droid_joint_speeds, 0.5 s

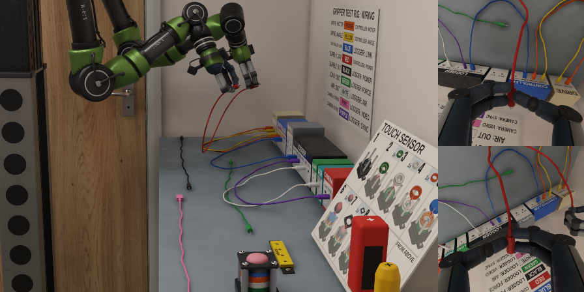R joints -24 0 125 -33 -111 -56, 509 -94 249, 57 24 -79, 14 91 38, 6, tips 0 -13 128, 12 10 130, -12 11 130. L joints -22 17 101 -40 -110 -78, 588 88 229, 32 -12 -94, 2 99 -13, 3, tips 0 11 126, 12 -8 130, -12 -10 130. Torso joints 785. Base. Camera 301 -1925 527, 9 97 -23, 100 -9 1

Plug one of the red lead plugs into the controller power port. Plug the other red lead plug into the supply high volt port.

[0.00, 0.00, 0.00, 0.00, 0.00, 0.00, 1.00, 0.000, 0.000, 0.000, 0.000, 0.000, 0.000, 0.000, 0.000, 0.000, 0.00, 0.00, 0.00, 0.00, 0.00, 0.00, 1.00, 0.000, 0.000, 0.000, 0.000, 0.000, 0.000, 0.000, 0.000, 0.000, -0.091, 0.000, 0.000, 0.000]
